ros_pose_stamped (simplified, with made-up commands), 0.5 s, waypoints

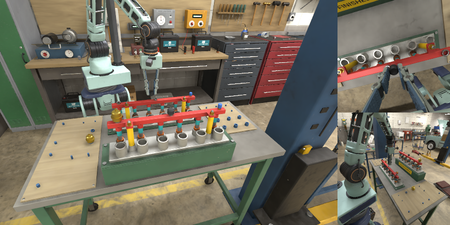R 436 160 186, -1 -1 -100, -25 -97 1, 24. Base. Camera 1176 -174 567, -72 43 -54, 50 87 3
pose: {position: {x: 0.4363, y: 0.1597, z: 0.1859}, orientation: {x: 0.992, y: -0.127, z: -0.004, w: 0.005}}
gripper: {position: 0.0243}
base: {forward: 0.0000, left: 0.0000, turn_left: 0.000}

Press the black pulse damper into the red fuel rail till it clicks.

pose: {position: {x: 0.4401, y: 0.1805, z: 0.1726}, orientation: {x: 0.992, y: -0.127, z: -0.002, w: 0.001}}
gripper: {position: 0.0000}
base: {forward: 0.0000, left: 0.0001, turn_left: 0.000}
